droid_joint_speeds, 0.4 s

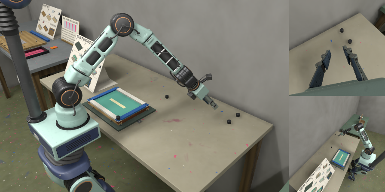R joints 15 42 -19 99 92 19 -95, 652 -300 108, 62 -17 -77, -27 -96 0, 47. Torso joints 392. Base. Camera -365 -952 879, 56 65 -52, 74 -67 -4

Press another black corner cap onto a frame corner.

[0.00, 0.00, 0.00, 0.00, 0.00, 0.00, 0.00, 0.66, 0.000, 0.016, -0.072, 0.000]
